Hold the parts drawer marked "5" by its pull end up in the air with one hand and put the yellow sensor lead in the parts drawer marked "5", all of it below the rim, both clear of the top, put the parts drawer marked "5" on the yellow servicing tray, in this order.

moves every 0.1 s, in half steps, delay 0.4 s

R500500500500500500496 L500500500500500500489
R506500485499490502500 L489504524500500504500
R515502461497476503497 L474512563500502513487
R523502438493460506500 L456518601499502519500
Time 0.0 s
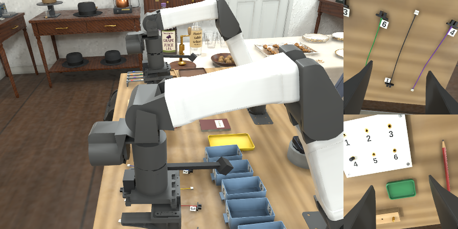C530 R498616490502600499502499400075 L503618343501600501503501400075

R532498416493448508496 L438526637499504525489
R531490405491440514500 L430530653500502530500
R527484405487440517496 L424534651500498530492
R528486408485440518500 L419542643500494530500
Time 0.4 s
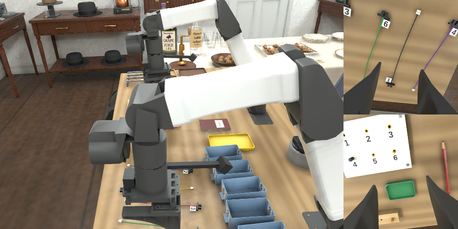C530 R500618486504600499510498401064 L500619350497600501501501400044

R529490411486440516497 L413546636500492530500
R529494411486440514500 L415552624500492530500
R527496410486440514496 L424560606501492526500
R525496409486438514500 L438562581500492522500
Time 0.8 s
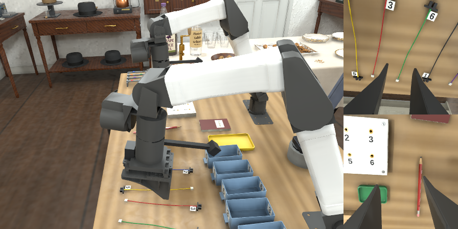C530 R505617474501600496534496406060 L495622369488599502496502400034

R527496410484438513497 L450558554
R528496408484438513500 L460544532
R529494406484438513496
R531494407484438513500
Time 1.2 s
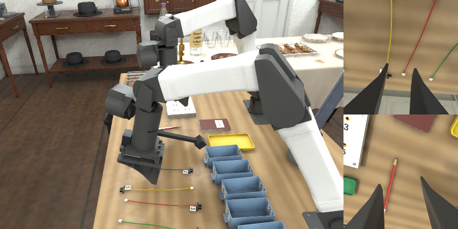C530 R509617460498600491561494421050 L487630387478598503496502400034

R533494406484438513496
R532494408484438513500
R532492409484440513497
R532492409484440513500
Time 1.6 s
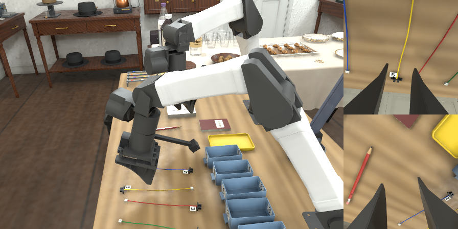C530 R513618449498599487578494438046 L484633389474597503498502400034

R530492409485440511497
R531494407485438511500
R527498405485438511500
R521508403485438511500
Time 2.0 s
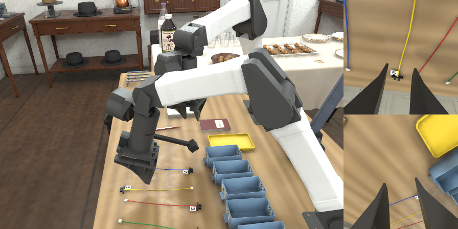C530 R518618437498598482592495461039 L484633389474596503498503400034

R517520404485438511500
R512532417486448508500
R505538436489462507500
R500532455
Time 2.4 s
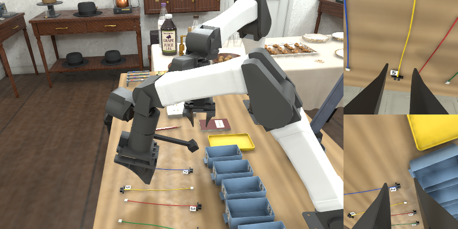C530 R524617426499597477599498487036 L484633389474596503498503400034

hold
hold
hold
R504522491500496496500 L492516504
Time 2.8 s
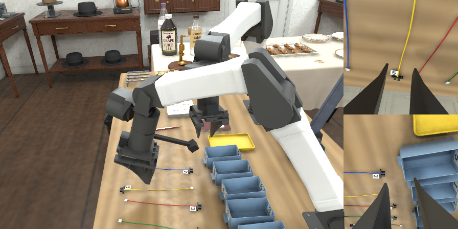C530 R525620417500596473600502507036 L484633389474596503498503400034

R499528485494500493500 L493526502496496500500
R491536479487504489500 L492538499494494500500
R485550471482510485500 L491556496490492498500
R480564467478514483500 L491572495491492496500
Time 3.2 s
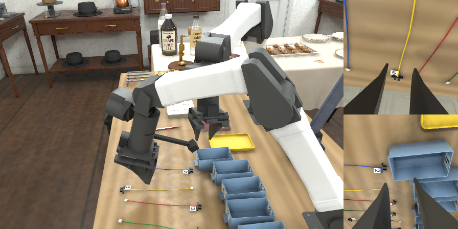C530 R524621415499596471600504508036 L484633389474596503498503400034

R481574470482514485500 L495574496491492496500
R488578470 L499564497
R493574472 L501552498
R497568473 L497540501
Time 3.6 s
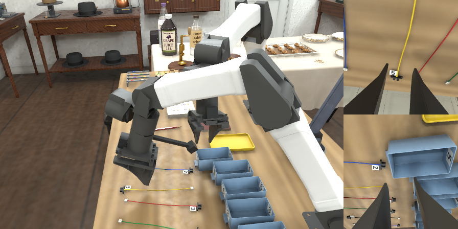C530 R523623413501594465600501506036 L482635389473596501500501400034

R499560480 L497536503
R501552485 L499538504
L502540501
R505532493 L504542500
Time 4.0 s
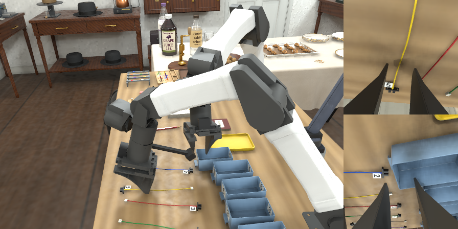C530 R521633410503592461600498502036 L482641389474596499502499400034

hold
hold
hold
hold
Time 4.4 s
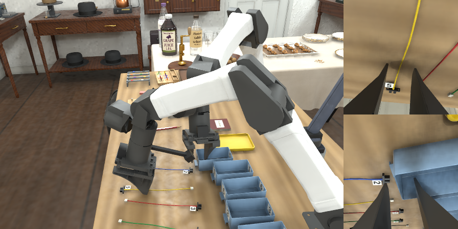C530 R520636409502592460600498502036 L482642389473596499502499400034

R508522501500502494464 L504534500497498497466
hold
hold
hold
R508522501502500494500 L509534493
